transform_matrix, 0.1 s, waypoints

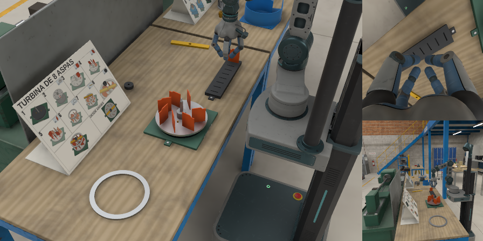R 357 -155 149, 0 1 -100, 98 21 0, 21, tips 0 -20 158, 20 0 157, 0 20 157, -20 0 157. Base. Camera -61 1186 1070, 31 -66 -68, -91 -42 -1
matrix: -0.206 0.979 0.002 0.357 0.978 0.206 0.015 -0.155 0.014 0.004 -1.000 0.149; gripper: 0.021; thumb: 0.000 -0.020 0.158; index: 0.020 0.000 0.157; middle: 0.000 0.020 0.157; ring: -0.020 0.000 0.157
base: 0.000 0.000 0.000

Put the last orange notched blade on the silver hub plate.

matrix: -0.531 0.847 0.004 0.359 0.847 0.531 0.002 -0.219 -0.001 0.005 -1.000 0.145; thumb: 0.000 -0.021 0.157
